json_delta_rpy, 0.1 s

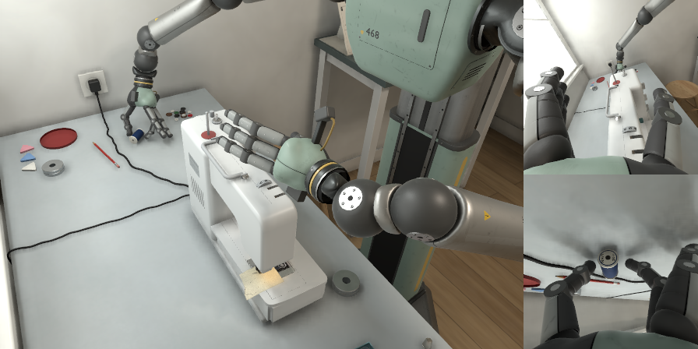R 469 -664 773, 40 30 -87, -61 79 -1, 44, tips 0 -32 145, 23 100 132, 0 29 146, -23 100 132. L 486 33 1149, -7 -99 -7, -90 10 -42, 126, tips 0 76 145, 23 -74 147, 0 -74 147, -23 -74 147. Base. Camera 856 511 1553, -47 -62 -63, -80 60 1

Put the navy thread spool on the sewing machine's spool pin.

{"right": {"position": {"x": 0.2, "y": 0.2, "z": -0.6}, "thumb": {"thumb_x": 0.0, "thumb_y": -0.1, "thumb_z": -1.1}}}
